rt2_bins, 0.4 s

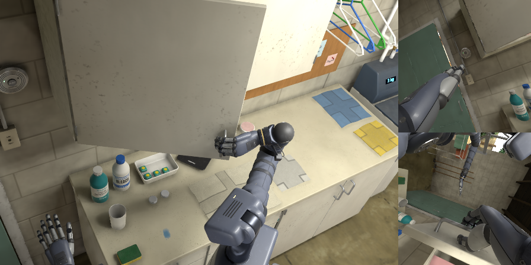R 244 -327 680, 90 -18 -40, 19 98 0, 18, tips 15 31 124, 21 64 125, 4 63 125, -12 64 122, -27 66 109. L 603 135 445, 44 -61 -66, -65 29 -70, 30, tips 56 -104 74, 27 -144 97, 5 -153 102, -18 -145 97, -40 -122 85. Camera 30 668 1793, 20 -66 -73, -91 -40 11

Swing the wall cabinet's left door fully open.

0 96 122 132 138 124 138 205 128 128 128 128 128 128 128 128 128 128 128 128 128 128 128 128 128 128 128 128 128 176 128 128 128 128 128 128 128 128 128 128 128 128 128 128 128
